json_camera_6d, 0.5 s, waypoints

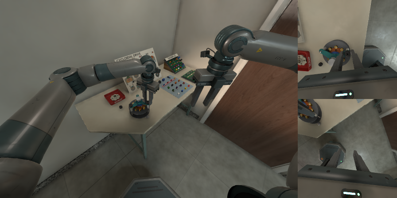R 236 19 465, 0 71 70, 100 -5 5, 50. L -7 17 660, 0 71 71, 81 41 -41, 32. Base. Camera 1349, 0 -71 -70
{"right": {"position": [0.236, 0.019, 0.465], "rotation": [-0.065, -0.699, 0.712, 0.998, -0.045, 0.046], "gripper": 0.050}, "left": {"position": [-0.007, 0.017, 0.660], "rotation": [0.583, -0.575, 0.574, 0.812, 0.411, -0.414], "gripper": 0.032}, "base": [0.000, 0.000, 0.000]}

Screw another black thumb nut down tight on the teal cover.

{"right": {"position": [0.236, 0.019, 0.465], "rotation": [-0.065, -0.699, 0.712, 0.998, -0.046, 0.046], "gripper": 0.050}, "left": {"position": [-0.007, 0.017, 0.660], "rotation": [-0.579, -0.572, 0.580, 0.815, -0.406, 0.414], "gripper": 0.032}, "base": [0.000, 0.000, 0.000]}
